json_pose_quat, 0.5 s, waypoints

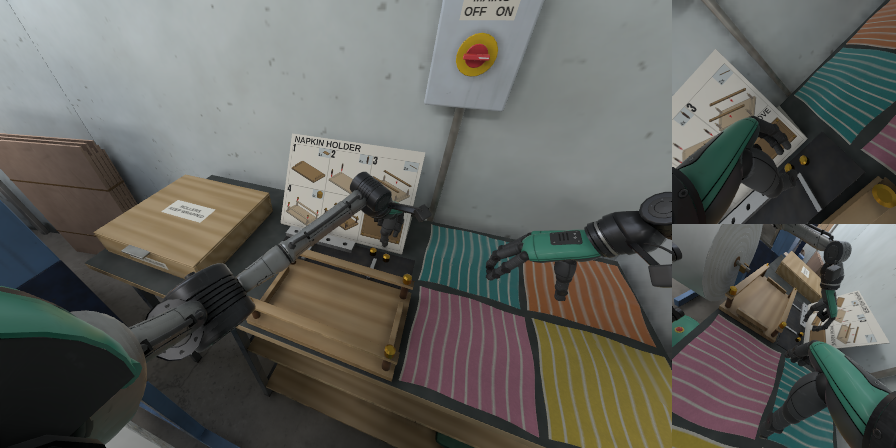R 533 -180 169, 1 0 -100, 9 100 0, 96, tips 15 -12 123, 21 106 124, 4 106 125, -13 107 122, -28 104 102. L 623 103 121, 0 -1 -100, -98 18 0, 31, tips 15 -24 124, 24 -70 125, 6 -69 125, -10 -41 66, -21 -39 59. Base. Head 22 38. Camera 99 32 602, 70 30 -65, 37 -93 -2
{"right": {"position": [0.533, -0.180, 0.169], "rotation": [0.004, 0.046, 0.999, 0.001], "gripper": 0.096, "thumb": [0.015, -0.012, 0.123], "index": [0.021, 0.106, 0.124], "middle": [0.004, 0.106, 0.125], "ring": [-0.013, 0.107, 0.122], "little": [-0.028, 0.104, 0.102]}, "left": {"position": [0.623, 0.103, 0.121], "rotation": [0.003, 0.642, -0.767, 0.001], "gripper": 0.031, "thumb": [0.015, -0.024, 0.124], "index": [0.024, -0.070, 0.125], "middle": [0.006, -0.069, 0.125], "ring": [-0.010, -0.041, 0.066], "little": [-0.021, -0.039, 0.059]}, "base": [0.000, 0.000, 0.000], "head": [0.384, 0.663]}

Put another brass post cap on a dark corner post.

{"right": {"position": [0.533, -0.180, 0.170]}, "left": {"position": [0.648, 0.108, 0.061], "rotation": [0.000, 0.643, -0.766, 0.004], "gripper": 0.030, "ring": [-0.010, -0.040, 0.066], "little": [-0.021, -0.039, 0.058]}, "head": [0.387, 0.660]}
